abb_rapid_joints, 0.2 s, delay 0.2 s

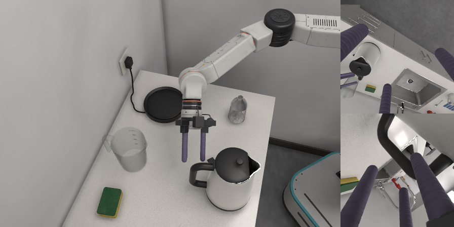R joints 87 48 91 61 119 62 100, 836 -265 152, 42 71 -57, -86 51 0, 61. L joints 155 14 44 76 11 -115 74, 570 91 459, 0 0 -100, 0 100 0, 116. Torso joints 781. Camera 1071 145 1063, -23 -53 -81, -89 46 -5
T_ROB_R: MoveAbsJ [86.6,47.9,90.8,61.4,119.3,61.9,99.9], vmax, fine, tool0;
T_ROB_R: g_MoveTo 61.0;
T_ROB_L: MoveAbsJ [155.4,14.2,43.5,76.3,11.1,-114.6,74.3], vmax, fine, tool0;
T_ROB_L: g_MoveTo 116.0;
Set_torso [780.9];

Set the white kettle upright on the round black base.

T_ROB_R: MoveAbsJ [84.1,41.7,91.0,56.3,120.1,59.2,99.4], vmax, fine, tool0;
T_ROB_R: g_MoveTo 48.1;
